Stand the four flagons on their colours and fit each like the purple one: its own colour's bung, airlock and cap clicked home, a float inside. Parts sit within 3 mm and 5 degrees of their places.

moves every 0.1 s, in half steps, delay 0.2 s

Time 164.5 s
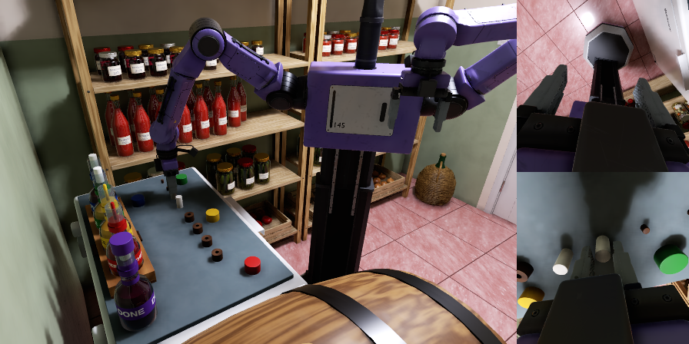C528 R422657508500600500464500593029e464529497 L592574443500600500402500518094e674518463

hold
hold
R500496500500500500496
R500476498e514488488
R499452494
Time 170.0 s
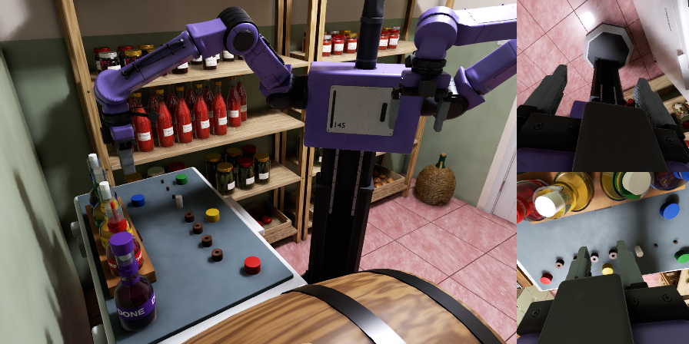C528 R412611459500600500451500587038e486522479 L592574443500600500402500518094e674518463

R549590606500504498500e496492513
R549588606500504498500
R547588605
R548590603502504500500
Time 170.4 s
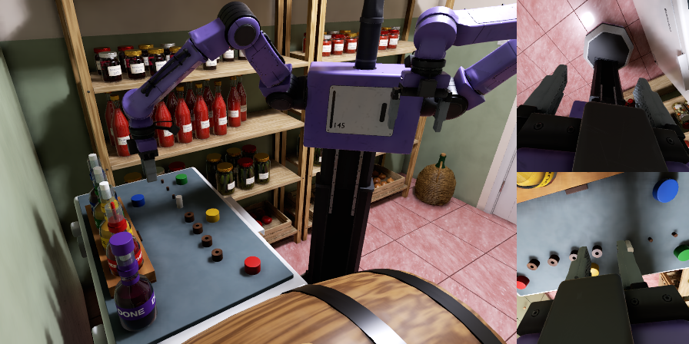C528 R420627476500600500453500588038e486520481 L592574443500600500402500518094e674518463

R546590603502504500500
R546588601
R538578585500504500500
R532564564
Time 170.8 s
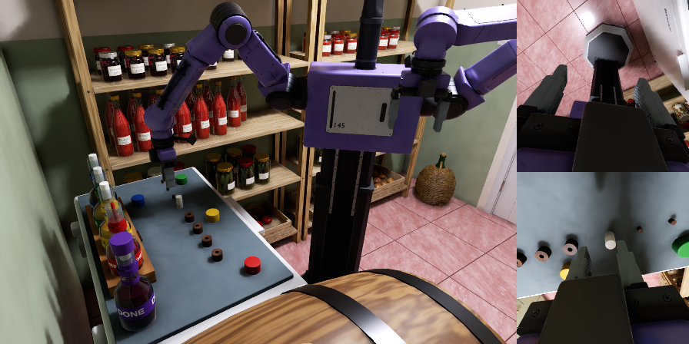C528 R429644496500600500455500589038e479520487 L592574443500600500402500518094e674518463

R518540537
hold
hold
hold
